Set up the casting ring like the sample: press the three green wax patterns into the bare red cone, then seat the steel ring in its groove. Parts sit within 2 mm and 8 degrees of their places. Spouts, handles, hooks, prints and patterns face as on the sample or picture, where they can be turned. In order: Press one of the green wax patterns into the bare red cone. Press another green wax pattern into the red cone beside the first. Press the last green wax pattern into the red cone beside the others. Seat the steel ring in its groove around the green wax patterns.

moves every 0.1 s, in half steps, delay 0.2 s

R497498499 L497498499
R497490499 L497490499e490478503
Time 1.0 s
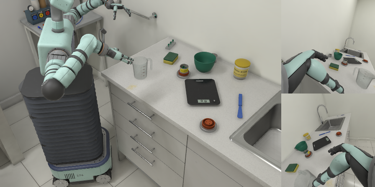C539 R473693563542554573572529438081t513490603i518589604m503590605e404682482 L462697684524553418403517483081t513510603i518411604m503411605e373717747

R495474499e500482500 L495472499e480442505
R493458500501500497500e497466499 L493458500501500497500e475418505
R495452499e496454500 L495454499e479416503
R496458498500500500500e494448501 L497458499e485422502
R502470499e494456501 L501470502499500503500e489438502
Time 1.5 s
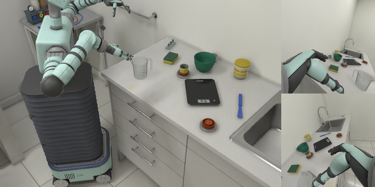C539 R472685563542553574573529438081t513490603i518589604m503590605e403675482 L462689684524553419403518483081t513510603i518411604m503411605e369702748

R504488500499500503500e501478502 L503488501e494464501
R503500501 L503500501e500490500
Le500498500
hold
hold
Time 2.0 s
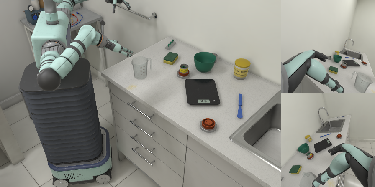C539 R473683563541554573572530438081t513490603i518589604m503590605e403669482 L462686685524553418403517483081t513510603i518411604m503411605e367693748

hold
B500493500
B500480500
B500466500
B499455500
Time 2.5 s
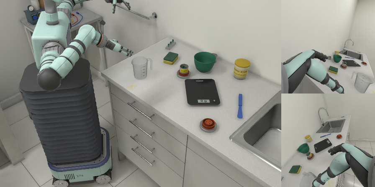C539 R473682562541554573572529437081t513490603i518589604m503590605e403669479 L462687683524552418403517483081t513510603i518411604m503411605e368693744

B499446500
B499442500
R495496499 B500443500
B500448500
B499457500
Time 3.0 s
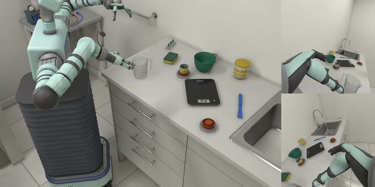C539 R476683529541553574572530438081t513490603i518589604m503590605e406670450 L465686651524553419403517483081t513510603i518411604m503411605e371693716

B499469499
B500483499
B502493500
B505494501
B511487500
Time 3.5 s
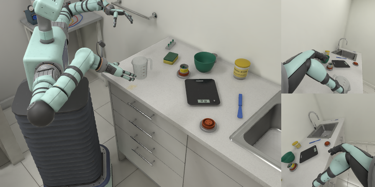C539 R477682515541554574572530438081t513490603i518589604m503590605e408668436 L467686637524553419403517483081t513510603i518411604m503411605e372693701

B517478500
B523470500
B528463500
B532458500
B535454501
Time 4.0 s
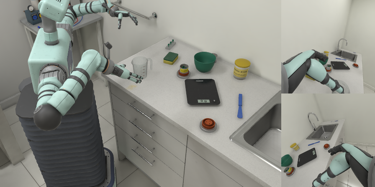C539 R489682504542554573572529438081t513490603i518589604m503590605e420671423 L478686626524553419403517483081t513510603i518411604m503411605e384692689

B537451501
B539449500
B541447500
B541446500
B540447500
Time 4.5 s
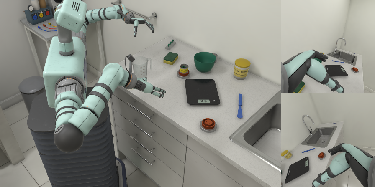C539 R513682480541554573572529438081t513490603i518589604m503590605e443669399 L502686602524553418403517483081t513510603i518411604m503411605e408693665

L498496497 B538450500
B536453501
B533458501
B529463500
B524468500
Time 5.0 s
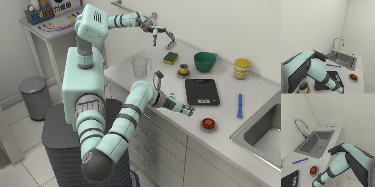C539 R537683454541554574573530438081t513490603i518589604m503590605e467670374 L526686576524553419403517482081t513510603i518411604m503411605e431693640

B518475500
B513483500
B507491500
hold
hold
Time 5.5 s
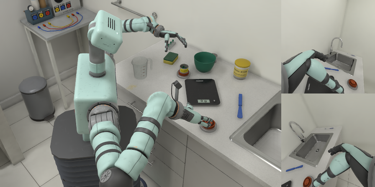C539 R548683443541554574573530438081t513490603i518589604m503590605e478669363 L537686565524553419403517483081t513510603i518411604m503411605e441693629

hold
hold
hold
hold
hold
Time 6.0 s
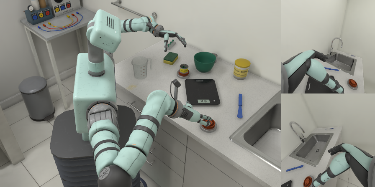C539 R547682444541554574573529438081t513490603i518589604m503590605e478669364 L536686566524553418403517482081t513510603i518411604m503411605e441693629

hold
hold
hold
hold
Li499500500m500510501
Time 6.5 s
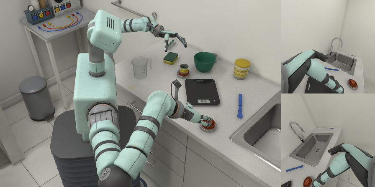C539 R547682444541554574573529438081t513490603i518589604m503590605e478670364 L536686566524553419403517482081t513510603i518411604m503411605e441693629

Li497500500m500536490
Li496500500m501550470
Li496500500m502538462
Lm502518470
hold
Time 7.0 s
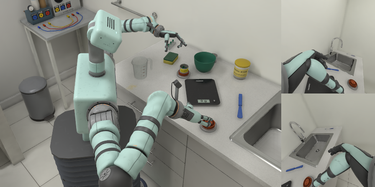C539 R547682444541554574573529438081t513490603i518589604m503590605e478670364 L536686566524553419403517482063t513510603i514411604m504459580e441693629

Lm500502494
Lm500501495
L499498503504502500500t500495501i500505501
L506498510513504499500t500490501i500511501m500500498
L512500521523506500500t500488501i500512501
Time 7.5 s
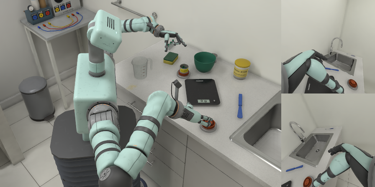C539 R547682444541554574573529438081t513490603i518589604m503590605e478670364 L537686566523554419403517483058t513510604i513414605m505464563e442692629

L519504533535508500500t500487500i500508499
L525506546546508499500t500488500i500508499
L529510557554508501500t500488500i500510500
L531512568560508504500t500487500i500512500
L530514578563506504500t500489500i500512500
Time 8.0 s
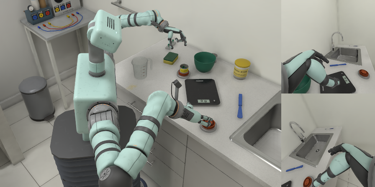C539 R547682444541554574573529438081t513490603i518589604m503590605e478669364 L543689578518579442402520498031t513491605i513430605m505464562e447682629

L526516587562502507500t500491500e522446489
L521518590559498509500t500493500i500506500
L517522592556496509500t500497500i500504500
L516526593553494511500
L513526592548492514500t500491497i501511497m500500499
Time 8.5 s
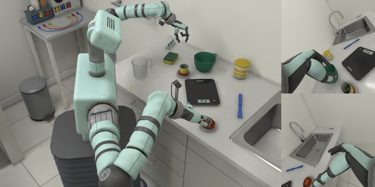C539 R547682444541554574573529438081t513490603i518589604m503590605e478670364 L550695603510599493401511509012t513478605i513443606m505464562e453672628

L510526592545490513500t500498499i500503499m500499500
L507530591542490512500t499500500i500498500m500500501
L503530591538490513500t500503501i499495501m500500501
L500532591533490513500t500502501
L497534593531490514500
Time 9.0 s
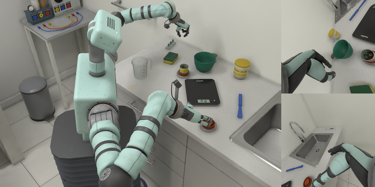C539 R547682444541554574573529438081t513490603i518589604m503590605e478670364 L552704630496595532400495502009t513476604i513446605m505463563e460677628

L494536592527492514500
L491538591524494514500
L488540589522496513500
L483542589518498510500
L478546585511502507500
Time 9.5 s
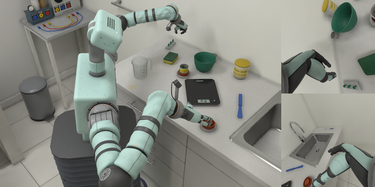C539 R547682444541554574573529438081t513490603i518589604m503590605e478670364 L550714657481583553402482493010t513477604i513445605m505463563e463682628

L470550583507510503500
L462554574502518496500
L457556560498526485500
L457550542494530478500
L462536522493530476500
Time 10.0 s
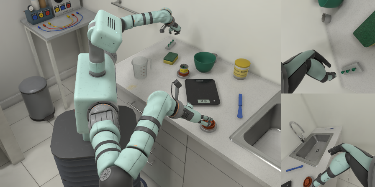C539 R547682444541554574573530438081t513490603i518589604m503590605e478670363 L541728679489581558402483505010t513477604i513445605m505463563e456685629

L473522509494522478500
L483512503497514483500
L491506501499508491500
hold
L498498497
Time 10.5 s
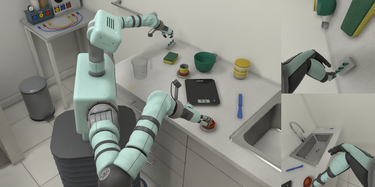C539 R547682444541554574573529438081t513490603i518589604m503590605e478670364 L536735682513583555403500523010t513477604i513445605m505463563e446686630

hold
hold
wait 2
L498492497
hold
L496494498
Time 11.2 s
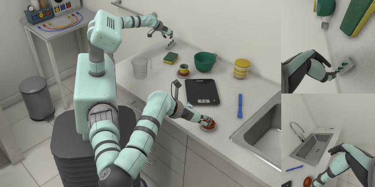C539 R547682444541554574573529438081t513490603i518589604m503590605e478670364 L536735682513583555403500523010t513477604i513445605m505463563e446686629

L496496498
hold
hold
Le502490499
Le509474499
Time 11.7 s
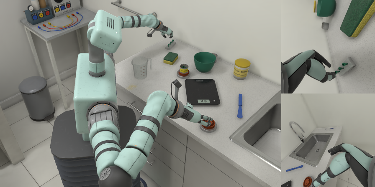C539 R547682444541554574573529438081t513490603i518589604m503590605e478670364 L536735682513583555403500523010t513477604i513445605m505463563e446686629

L499496498500502500500e512464497
Le511466496
Le511468496
Le509474495
Le510480497
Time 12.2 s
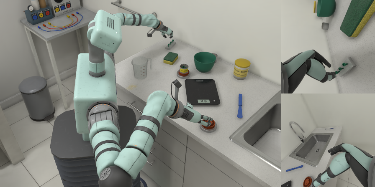C539 R547682444541554574573529438081t513490603i518589604m503590605e478669364 L536735682513583554403500524010t513477604i513445605m505463563e448677629

hold
L496496498e509488499
hold
hold
hold
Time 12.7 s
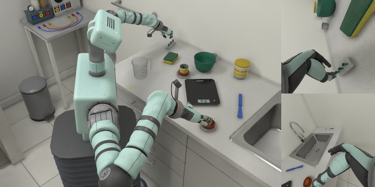C539 R547682444541554574573529438081t513490603i518589604m503590605e478670364 L536735682513583554403500524010t513477604i513445605m505463563e450673628

L501512495
L504528491500498500500
L504536491
L503536493
L501528497
